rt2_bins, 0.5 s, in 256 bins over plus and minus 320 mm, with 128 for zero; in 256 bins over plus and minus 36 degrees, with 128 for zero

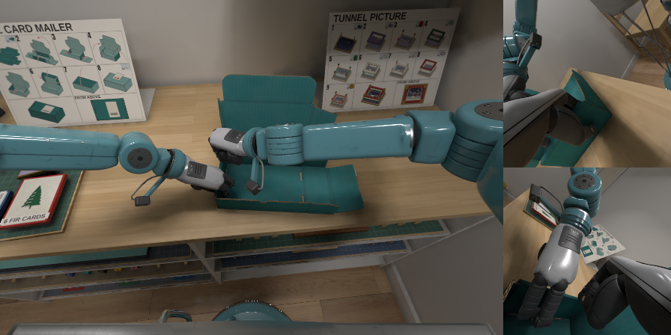R 498 77 90, 25 23 -94, 50 80 33, 0, tips 21 44 80, 18 45 123, 6 43 74. L 437 89 30, 24 -14 -96, 10 99 -12, 4, tips 17 -43 123, 21 -62 124, 4 -62 125. Base. Head 0 54. Camera 148 0 534, 58 0 -81, 0 -100 0

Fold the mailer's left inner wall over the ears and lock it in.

0 128 126 122 128 128 128 255 128 128 128 128 129 128 128 128 128 128 128 128 128 128 128 255 128 130 129 128 127 128 128 127 128 128 128 128 128 128
